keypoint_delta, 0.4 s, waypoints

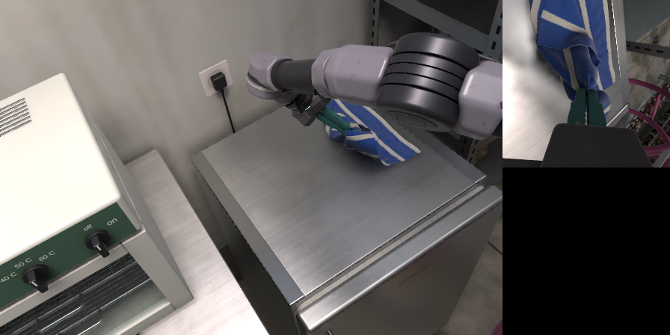R 90 745 724, 64 77 2, 77 -64 6, 2. Camera 843, -14 76 64, 98 18 0

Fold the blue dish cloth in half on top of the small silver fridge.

R492505499513491501505496500
